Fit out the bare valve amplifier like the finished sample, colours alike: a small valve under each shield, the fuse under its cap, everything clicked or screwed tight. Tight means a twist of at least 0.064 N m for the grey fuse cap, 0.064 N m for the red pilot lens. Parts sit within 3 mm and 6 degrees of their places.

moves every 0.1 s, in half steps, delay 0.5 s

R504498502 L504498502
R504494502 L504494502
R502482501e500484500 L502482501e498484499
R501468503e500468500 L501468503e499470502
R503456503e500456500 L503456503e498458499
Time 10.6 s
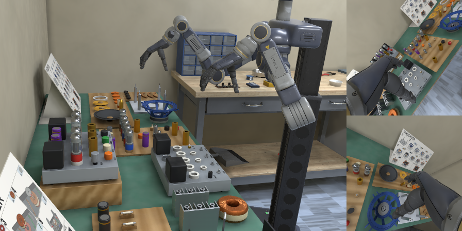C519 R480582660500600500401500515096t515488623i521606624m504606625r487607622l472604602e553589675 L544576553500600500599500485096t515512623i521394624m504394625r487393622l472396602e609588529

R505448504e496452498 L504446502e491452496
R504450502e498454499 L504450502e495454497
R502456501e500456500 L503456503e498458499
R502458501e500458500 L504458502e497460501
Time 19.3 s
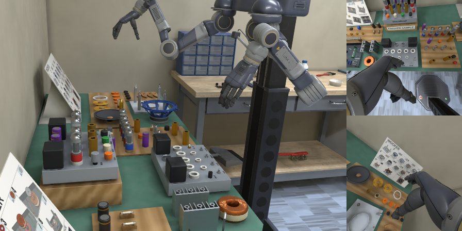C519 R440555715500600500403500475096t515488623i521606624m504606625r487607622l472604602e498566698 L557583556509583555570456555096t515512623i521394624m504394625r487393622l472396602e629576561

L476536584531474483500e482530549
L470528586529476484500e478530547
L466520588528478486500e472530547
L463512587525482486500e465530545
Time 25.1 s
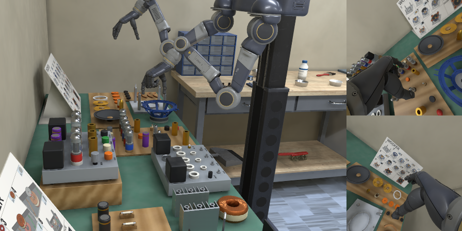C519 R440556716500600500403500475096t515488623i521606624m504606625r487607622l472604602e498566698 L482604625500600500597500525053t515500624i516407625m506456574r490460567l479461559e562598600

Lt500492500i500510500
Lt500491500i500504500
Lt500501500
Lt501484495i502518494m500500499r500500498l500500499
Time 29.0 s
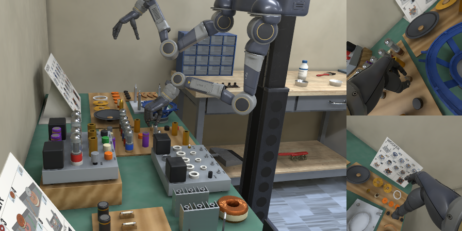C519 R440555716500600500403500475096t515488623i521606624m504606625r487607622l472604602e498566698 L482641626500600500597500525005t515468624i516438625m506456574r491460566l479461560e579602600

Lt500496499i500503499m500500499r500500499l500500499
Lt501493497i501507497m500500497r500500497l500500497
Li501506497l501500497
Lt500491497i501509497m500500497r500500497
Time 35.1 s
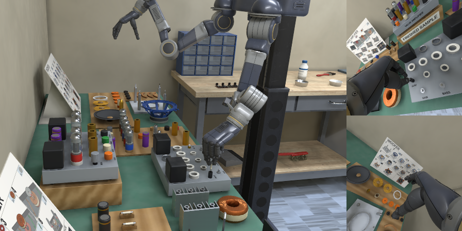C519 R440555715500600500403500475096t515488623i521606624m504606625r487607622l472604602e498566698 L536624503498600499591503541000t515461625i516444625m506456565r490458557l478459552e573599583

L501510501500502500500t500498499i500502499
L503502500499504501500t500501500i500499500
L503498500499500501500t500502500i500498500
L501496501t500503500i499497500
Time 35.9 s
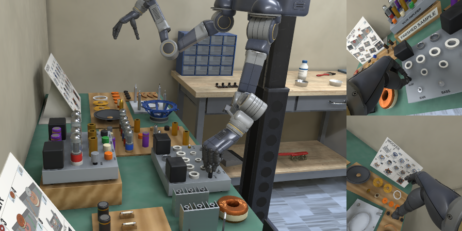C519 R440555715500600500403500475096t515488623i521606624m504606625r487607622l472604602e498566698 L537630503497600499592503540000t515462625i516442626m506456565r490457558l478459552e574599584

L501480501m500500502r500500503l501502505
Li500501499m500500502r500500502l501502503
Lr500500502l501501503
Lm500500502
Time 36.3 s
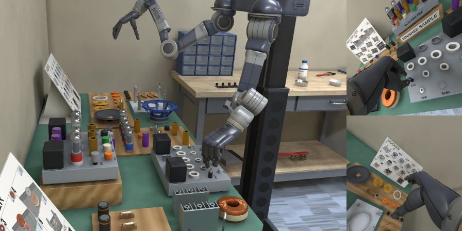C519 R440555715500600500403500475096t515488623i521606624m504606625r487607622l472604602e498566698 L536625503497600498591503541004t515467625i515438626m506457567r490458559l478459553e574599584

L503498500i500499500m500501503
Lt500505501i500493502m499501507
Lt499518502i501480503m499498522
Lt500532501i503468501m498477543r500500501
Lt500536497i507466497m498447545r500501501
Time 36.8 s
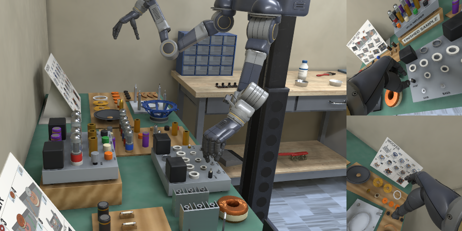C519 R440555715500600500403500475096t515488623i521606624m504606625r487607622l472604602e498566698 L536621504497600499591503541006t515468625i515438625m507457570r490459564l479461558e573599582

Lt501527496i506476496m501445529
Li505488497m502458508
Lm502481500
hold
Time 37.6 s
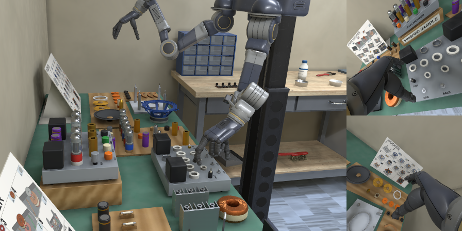C519 R440555715500600500403500475096t515488623i521606624m504606625r487607622l472604602e498566698 L537621503497600499591503541096t515512623i523394624m506398626r490460566l479461559e573598582

L483494591500520500500t500487500i500512500m500512500
L484502601501524499500t500486500i500511500m500512500
L482506603501524499500t500485500i500511500m500512500
L481506601500524500500t500486500i501511500m500512500
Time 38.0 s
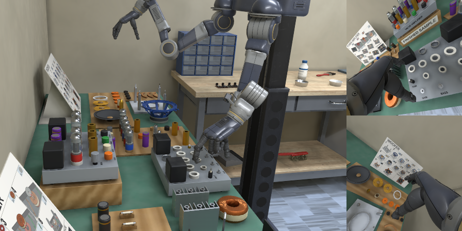C519 R440555715500600500403500475096t515488623i521606624m504606625r487607622l472604602e498566698 L536620506497600498592503539096t515507624i523397625m506396625r490460566l479461559e573599583

L481508601500524500500t500496500i501511500m500512500
L481508601501524499500t500498500i500511500m500511500
L481508601501524499500t500499500i500506500m500505500
L482508603500524500500i500504500m500503500
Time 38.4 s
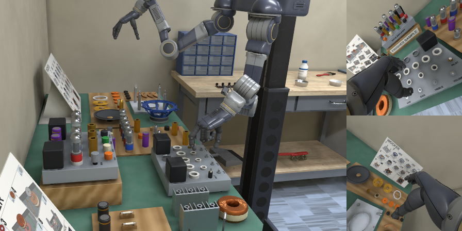C519 R440555715500600500403500475096t515488623i521606624m504606625r487607622l472604602e498566698 L532619526498600499597502524060t515488624i523414626m506413625r490460566l479461559e579602594

L481508601501524501500t500501500
L481508601503524500500t500496499i500504499m500504499r500500499l500500499
L481508601501524499500t500498500i499500500m500501500r500499500l500500501
L481508601500522500500t500497500i500501500m500501500l501500500
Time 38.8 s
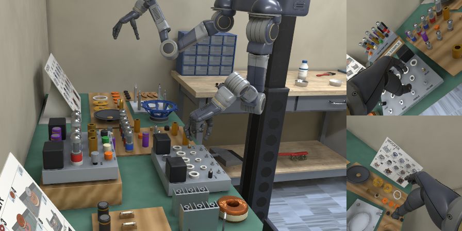C519 R440555715500600500403500475096t515488623i521606624m504606625r487607622l472604602e498566698 L527621549499600499600502506038t515480624i524427626m506428625r490460566l479461559e589603605

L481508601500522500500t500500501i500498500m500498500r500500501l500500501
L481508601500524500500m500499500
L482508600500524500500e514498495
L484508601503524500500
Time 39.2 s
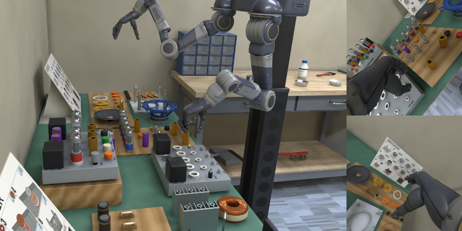C519 R440555716500600500403500475096t515488623i521606624m504606625r487607622l472604602e498566698 L523623572499600500599501487032t515478624i524431625m506430625r490460566l479461559e600601612

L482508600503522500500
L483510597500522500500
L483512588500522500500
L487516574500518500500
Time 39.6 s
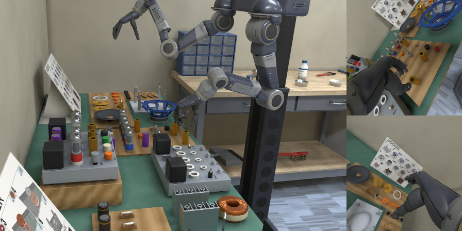C519 R440555716500600500403500475096t515488623i521606624m504606625r487607622l472604602e498566698 L518625594499600499595500470033t515477625i524429625m506429625r490460567l479461560e608599613

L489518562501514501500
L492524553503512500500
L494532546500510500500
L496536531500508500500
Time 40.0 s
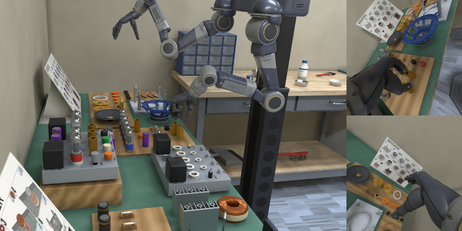C519 R440555716500600500403500475096t515488623i521606624m504606625r487607622l472604602e498566698 L514627616500600499589500454033t515477625i524429625m506429625r490460567l478461560e609599609

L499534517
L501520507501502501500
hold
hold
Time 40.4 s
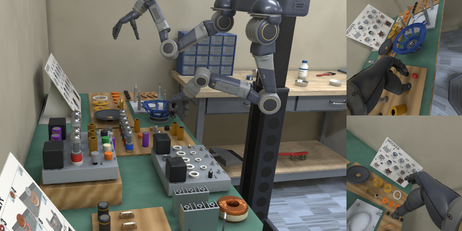C519 R440555716500600500403500475096t515488623i521606624m504606625r487607622l472604602e498566698 L511632630500600500583500444033t515477625i524429625m506429625r490460567l478461560e605601606

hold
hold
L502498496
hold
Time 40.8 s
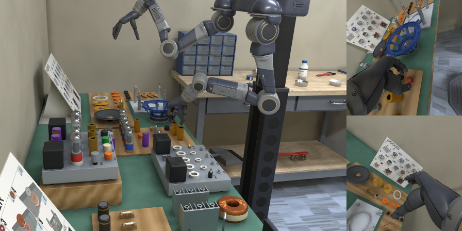C519 R440556716500600500403500475096t515488623i521606624m504606625r487607622l472604602e498566698 L510638634500600500581500442033t515477625i524429625m506429625r490460567l478461560e605601605

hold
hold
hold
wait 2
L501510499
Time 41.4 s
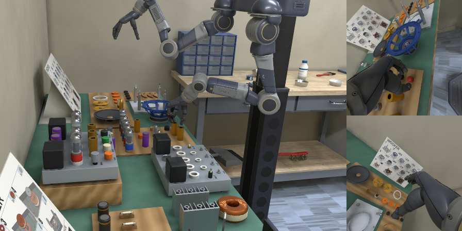C519 R440555716500600500403500475096t515488623i521606624m504606625r487607622l472604602e498566698 L510638633500600500581500442033t515477625i524429625m506429625r490460567l478461560e605601605

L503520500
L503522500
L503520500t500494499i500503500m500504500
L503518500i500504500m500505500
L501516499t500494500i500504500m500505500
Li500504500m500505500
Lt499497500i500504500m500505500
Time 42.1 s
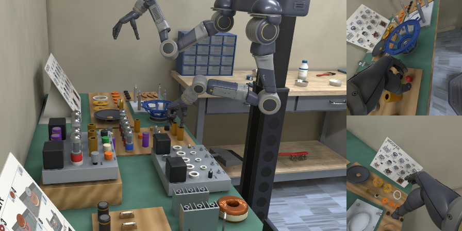C519 R440555716500600500403500475096t515488623i521606624m504606625r487607622l472604602e498566698 L510641633500600500581500442033t515477625i524429625m506429625r490460567l478461560e605601605

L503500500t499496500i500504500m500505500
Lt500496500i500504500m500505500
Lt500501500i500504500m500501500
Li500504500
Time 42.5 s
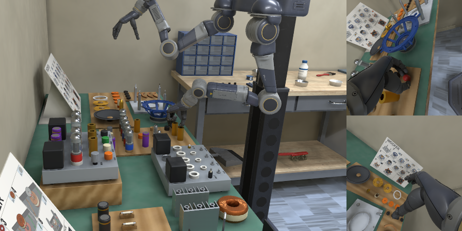C519 R440555716500600500403500475096t515488623i521606624m504606625r487607622l472604602e498566698 L510645633500600500581500442022t516471624i524433625m506434625r490460567l478461560e606601605

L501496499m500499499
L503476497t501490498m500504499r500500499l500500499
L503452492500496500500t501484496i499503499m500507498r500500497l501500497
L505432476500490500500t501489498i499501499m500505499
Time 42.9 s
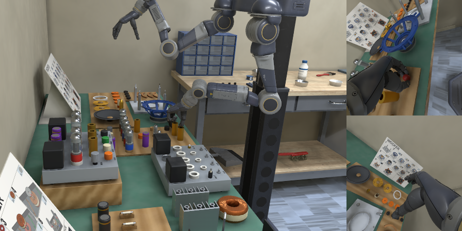C519 R440555716500600500403500475096t515488623i521606624m504606625r487607622l472604602e498566698 L510645633500600500581500442015t515469625i524438625m506439626r490460567l478461560e606601605

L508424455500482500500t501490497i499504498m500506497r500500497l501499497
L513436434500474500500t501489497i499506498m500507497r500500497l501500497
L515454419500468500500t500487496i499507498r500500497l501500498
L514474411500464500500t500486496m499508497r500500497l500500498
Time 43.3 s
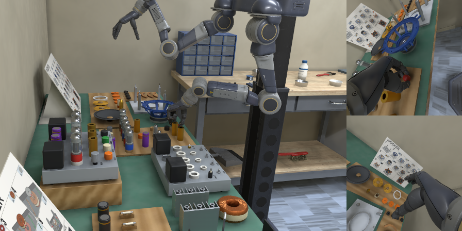C519 R440556716500600500403500475096t515488623i521606624m504606625r487607622l472604602e498566698 L511642633500600500581500442014t515469624i524440626m506440625r490460566l478461559e606601605

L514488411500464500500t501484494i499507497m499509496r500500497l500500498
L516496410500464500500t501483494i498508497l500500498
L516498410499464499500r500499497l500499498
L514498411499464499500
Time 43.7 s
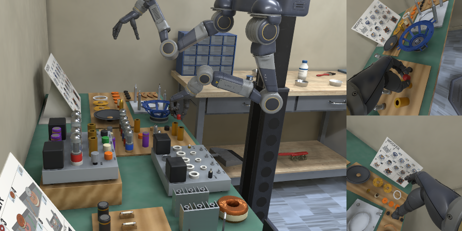C519 R440556716500600500403500475096t515488623i521606624m504606625r487607622l472604602e498566698 L512627622500600500590500456013t516468624i524439625m507440625r490460562l479461556e607600607

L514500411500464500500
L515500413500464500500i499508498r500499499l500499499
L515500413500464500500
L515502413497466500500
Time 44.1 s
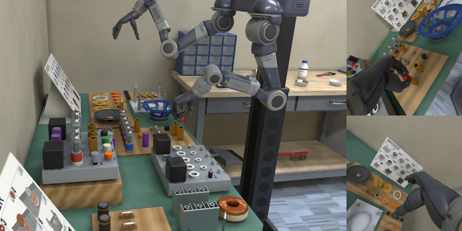C519 R440555716500600500403500475096t515488623i521606624m504606625r487607622l472604602e498566698 L515625602500600500598500482012t516467624i524439625m506440625r490460559l479461553e611598611

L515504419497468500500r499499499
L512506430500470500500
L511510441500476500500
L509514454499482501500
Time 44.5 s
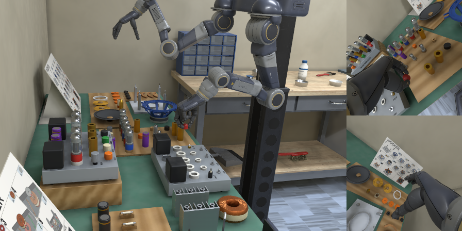C519 R440555716500600500403500475096t515488623i521606624m504606625r487607622l472604602e498566698 L518624582500600501599500510012t516467624i523439625m506440625r490459557l478459552e610598615

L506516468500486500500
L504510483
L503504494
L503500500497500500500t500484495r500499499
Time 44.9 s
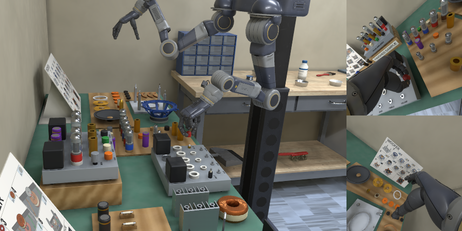C519 R440555715500600500403500475096t515488623i521606624m504606625r487607622l472604602e498566698 L521626565500600501594500534012t516467624i524439625m506440625r490458556l478459551e605600615

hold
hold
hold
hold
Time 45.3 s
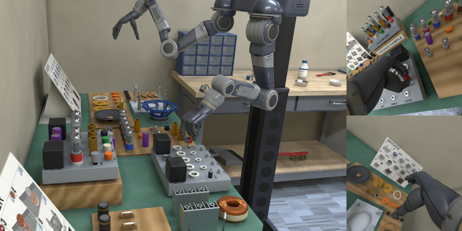C519 R440555715500600500403500475096t515488623i521606624m504606625r487607622l472604602e498566698 L522629559500600501591500541012t516467624i524439625m506440625r490458556l478459551e603600614

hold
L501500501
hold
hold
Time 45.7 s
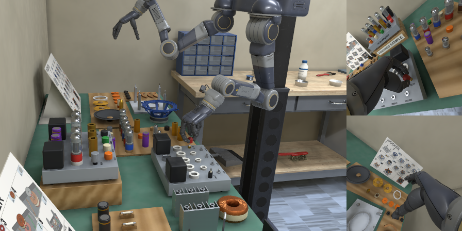C519 R440555715500600500403500475096t515488623i521606624m504606625r487607622l472604602e498566698 L522629559500600500591500541012t515467624i524439625m506440625r490457556l478459551e604600615

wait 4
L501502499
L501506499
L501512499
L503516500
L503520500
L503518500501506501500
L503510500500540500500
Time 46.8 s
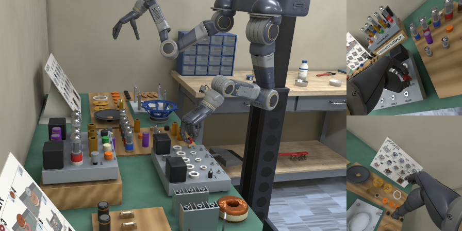C519 R440555715500600500403500475096t515488623i521606624m504606625r487607622l472604602e498566698 L522629559500600500591500541012t515467624i524439625m506440625r490457556l478459551e604600615

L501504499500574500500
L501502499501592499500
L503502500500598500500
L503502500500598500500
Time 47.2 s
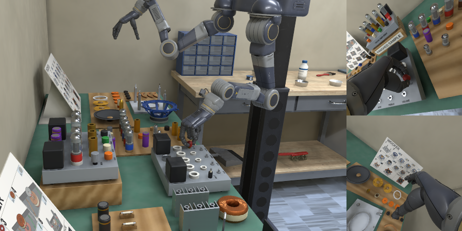C519 R440555715500600500403500475096t515488623i521606624m504606625r487607622l472604602e498566698 L522633559500600500591500540012t515467624i524439625m506440625r490457556l478459551e604600615

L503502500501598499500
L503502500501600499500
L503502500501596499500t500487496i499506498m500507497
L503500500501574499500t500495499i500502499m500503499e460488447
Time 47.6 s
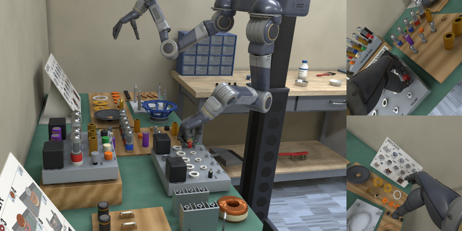C519 R440555716500600500403500475096t515488623i521606624m504606625r487607622l472604602e498566698 L522634559500600500599500486012t515468624i524440625m506441625r490457556l478459551e596602610

L503500500500550500500t500501500i500499500m500499500e492490453
L503500500500536500500t500502500i500498500m500498500e515492448
L503500500499534499500t500503500i500497500m500496500e521490443
L503500500499534499500t500503500i500496500m500496500e518486443
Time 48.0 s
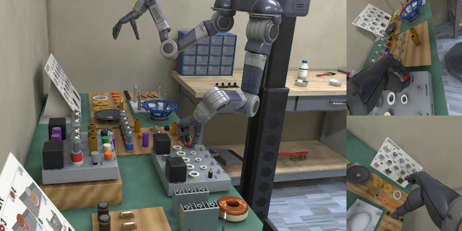C519 R440555715500600500403500475096t515488623i521606624m504606625r487607622l472604602e498566698 L521634559499600500563500422012t515468624i524440625m506441625r490457556l478459551e580602597

L503500500500516500500t500503500i500495500m500494500r500501502l501502502e519490461
L501502501500460500500r500502506l501502505
L500500503500412500500r500501505l501502505
L501498504500394500500r500501503
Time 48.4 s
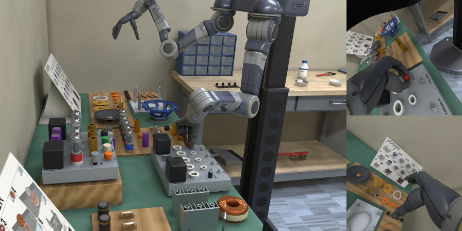C519 R440556715500600500403500475096t515488623i521606624m504606625r487607622l472604602e498566698 L521634559500600500529500404017t515470625i524438625m506439625r490457556l478459551e577600585

L503498503500390500500r500502503l500500502
L503498500500390500500r500502503l500500502
L503500500499392501500r500501503
L501500501499392501500l500500502
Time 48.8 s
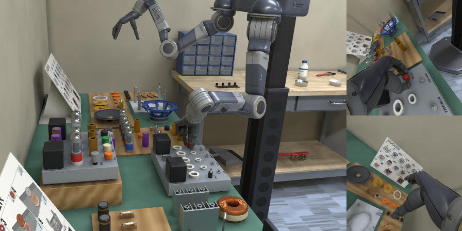C519 R440555715500600500403500475096t515488623i521606624m504606625r487607622l472604602e498566698 L521634559500600500540500408025t515473625i524433625m506433625r490459560l479461554e582599580

L501500501500392500500r500499502e531482596
L503500500499392499500e521478586
L503500500499394499500e497474583
L499500501499400499500e474472578
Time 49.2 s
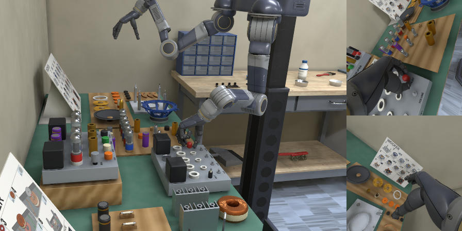C519 R440555716500600500403500475096t515488623i521606624m504606625r487607622l472604602e498566698 L522634559500600500595500468026t515473625i524433625m506432625r490461564l479461558e589603602

L497498500497404500500t500496500i500503500m500503500
L499498501497404500500t500494500i500504500m500504500e457486536
L501500501500402500500i500504500m500504500
L502498496499430501500t500495500i500505500m500504500
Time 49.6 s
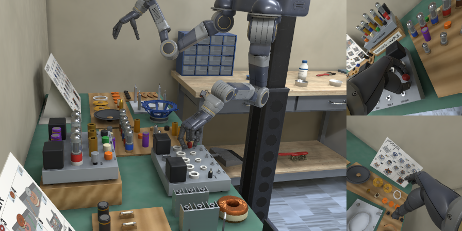C519 R440555716500600500403500475096t515488623i521606624m504606625r487607622l472604602e498566698 L522634559501600501588499548026t515474625i524433625m506432625r490460566l478461559e596599623

L502498496497472500500t500495500i500505500m500499500
Lt500499499i500505500
L504500499500500500500i500503500
Lt501492498i499502499m500504499
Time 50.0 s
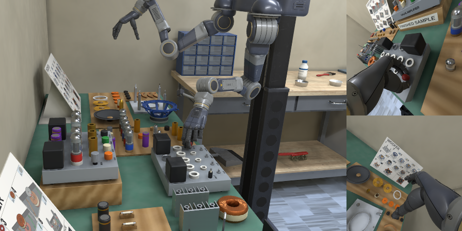C519 R440556716500600500403500475096t515488623i521606624m504606625r487607622l472604602e498566698 L521634560500600501532499595019t515469625i524436625m506435625r490460566l478461559e589594637

L503502500501530499500t501485496i499505498m500507498r500500497l501499498
L503502500501572499500t501488497i499504498m500505499e546506488
L504500499501592501500r500500497l501499497
L504500499501596501500t501489497i499506498m500504499r500500497
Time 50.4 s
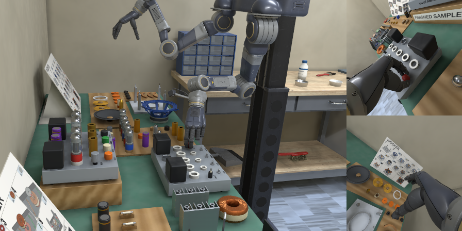C519 R440555716500600500403500475096t515488623i521606624m504606625r487607622l472604602e498566698 L521634559500600500510500599017t515469625i524440626m506435625r490460566l478461559e583594638

L503500497500596500500t501487496i498507498m500505498l500500498
L502500496500600500500t501485496i498508498m500506498r500500497l500500498
L500500497499604501500t501483494i498509497m500507497l500500498
L500500497500608503500t500482494r500499497l500499498
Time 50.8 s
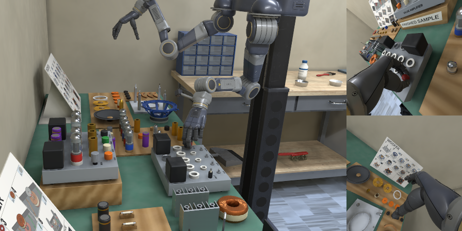C519 R440556716500600500403500475096t515488623i521606624m504606625r487607622l472604602e498566698 L521634560501600501543499590013t515467624i524439625m506437625r490460563l479460557e588594636

L501500499501610501500l500499498
L501500499501610499500m500505498r500499498l500499498
L500500500501610499500
L500500500503610500500r500499498l500499498e475492377
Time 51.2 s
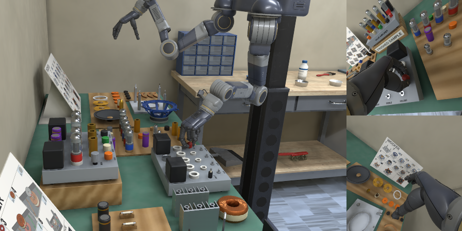C519 R440556716500600500403500475096t515488623i521606624m504606625r487607622l472604602e498566698 L522634560501600500593499536013t516467625i524440625m506439624r490460560l479460555e595598626

L500500500501610499500t500487496i499506498m500504499r500499499l500500499
L501500501500610500500t500496499i500502500m500501500r500500501l500500501
L501498501500590500500t500501500i500499500m500499500
L501500501501508499500t499502500i500498500m500497500
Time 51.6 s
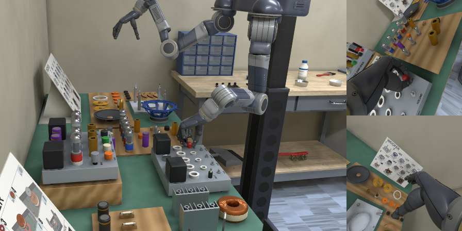C519 R440555715500600500403500475096t515488623i521606624m504606625r487607622l472604602e498566698 L522634559500600499590499456013t516467625i524440625m506439624r490459558l478459552e591603605

L503502503500430497500t498503500i499497500m500496500
L506500503500396497500t499504500i499496500m500495500
L507500502501390499500t499504499i500496500r500500502l500500501
L506500500500390500500t499503499l501503503
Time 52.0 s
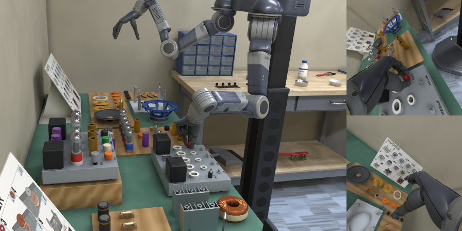C519 R440555715500600500403500475096t515488623i521606624m504606625r487607622l472604602e498566698 L521634559499600500530500405014t517468625i524439626m506439625r490459557l478458552e584599581

L503500500499392499500t499501500m500499501r500501506l500501503
L501500501499392499500i500499500
L501502501500392500500t500499500r500501504l500500502e522482607
L503502500500394500500r500500502
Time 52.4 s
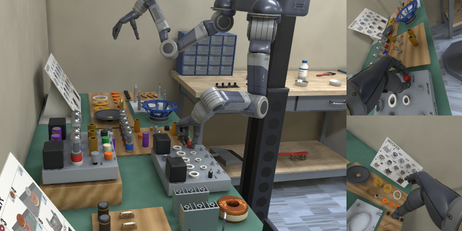C519 R440555715500600500403500475096t515488623i521606624m504606625r487607622l472604602e498566698 L521634559500600500572500431023t516473625i523435626m506434625r490459558l478458552e587601589

L503500500499396499500r500500502l501500502e499474585
L500500503499402499500e484474574
L499500501499404499500t500498500i500502500m500502500l501501503
L499500501499404499500t500495500i500506500m500505500e463482539
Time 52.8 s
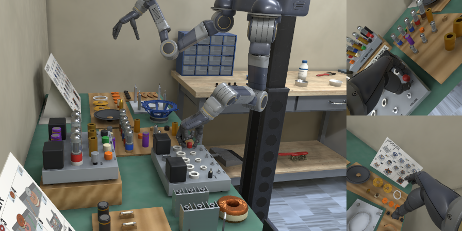C519 R440555715500600500403500475096t515488623i521606624m504606625r487607622l472604602e498566698 L522634559500600500600499507027t515475625i524433626m506433625r490460564l478460556e593602613

L500500500497402500500t500495500m500505500
L500498497497424500500t500495500i500506500m500506500
L501498499499464501500t500495500i500501500m500501500
Lt500499499i500502499m500502499
